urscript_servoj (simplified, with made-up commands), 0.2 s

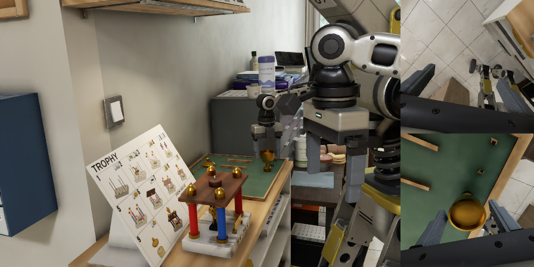R joints 106 132 -121 131 69 -83 93, 160 -456 79, 0 0 -100, -100 -1 0, 74. L joints 138 77 -118 117 -72 102 -140, 342 344 305, 0 0 -100, 0 -100 0, 110. Torso joints 437. Base. Camera 629 843 535, -15 -96 -25, -98 17 -6
right: servoj([1.8471, 2.2964, -2.1151, 2.2913, 1.2100, -1.4493, 1.6262])
right: rq_move(82)
left: servoj([2.4086, 1.3405, -2.0626, 2.0455, -1.2612, 1.7807, -2.4482])
left: rq_move(0)
set_torso([0.437])
set_base([0.000, 0.000, 0.0000])

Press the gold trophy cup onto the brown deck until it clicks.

right: servoj([1.8465, 2.2972, -2.1154, 2.2914, 1.2085, -1.4466, 1.6256])
set_base([0.000, 0.000, -0.0002])
